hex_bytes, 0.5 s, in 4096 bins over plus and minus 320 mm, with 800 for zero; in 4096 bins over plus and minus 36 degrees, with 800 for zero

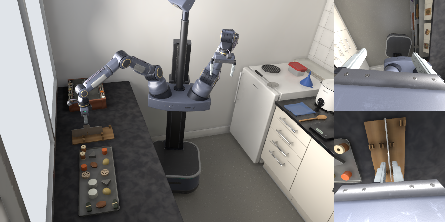R -469 1120 1521, 0 100 0, -28 0 96, 15. L 351 731 1504, 0 100 0, -100 0 2, 110. Base. Camera 1248, 3 56 83, 100 -5 0

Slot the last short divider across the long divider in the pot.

7FF7FB8EB800800800DCE8007FE800800800800000800800800
